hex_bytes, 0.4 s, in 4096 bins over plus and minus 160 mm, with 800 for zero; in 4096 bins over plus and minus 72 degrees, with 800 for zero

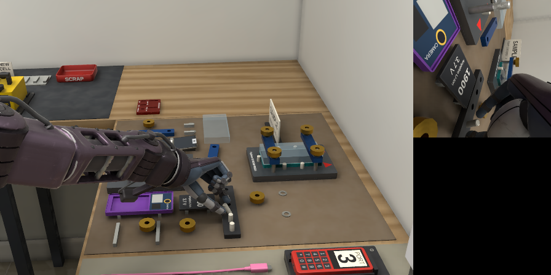R 19 509 692, 64 75 -18, 29 -2 96, 10, tips 12 23 104, 13 55 106, 5 37 62, -8 33 55, -17 33 50. Base. Camera 537, -1 48 88, 100 2 0

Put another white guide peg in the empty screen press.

7FC804803800800800F8380083F8008077BA800800800800800800800800800800800800800
